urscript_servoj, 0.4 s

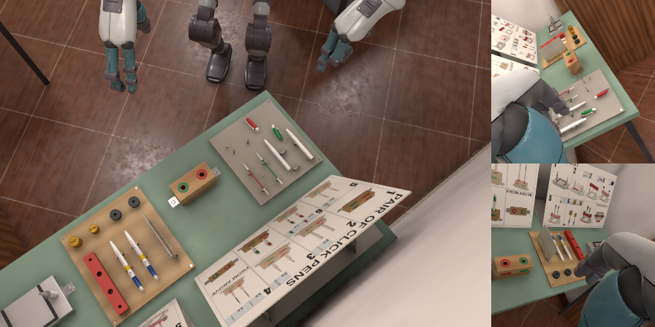R joints 139 42 -75 118 73 -97 72, 689 -79 1079, 0 0 -100, 100 0 0, 119, tips 21 -14 152, 30 130 154, 6 130 155. L joints 113 91 -54 130 103 -70 3, 544 350 1005, -1 0 -100, -79 62 1, 91, tips 22 14 152, 24 -129 153, 7 -67 126. Torso joints 270. Base. Camera 1156 226 1838, -34 -5 -94, -17 99 0
servoj([2.4266, 0.7405, -1.3019, 2.0647, 1.2803, -1.6909, 1.2642]) # right
rq_move(0) # right
set_thumb([0.021, -0.014, 0.152]) # right
set_index([0.030, 0.130, 0.154]) # right
set_middle([0.006, 0.130, 0.155]) # right
servoj([1.9758, 1.5795, -0.9500, 2.2662, 1.7897, -1.2257, 0.0609]) # left
rq_move(59) # left
set_thumb([0.022, 0.014, 0.152]) # left
set_index([0.024, -0.129, 0.153]) # left
set_middle([0.007, -0.067, 0.126]) # left
set_torso([0.270])
set_base([0.000, 0.000, 0.0000])

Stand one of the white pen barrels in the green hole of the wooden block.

rq_move(72) # left
set_index([0.022, -0.130, 0.153]) # left
set_middle([0.008, -0.054, 0.093]) # left
set_base([0.000, 0.000, 0.0001])
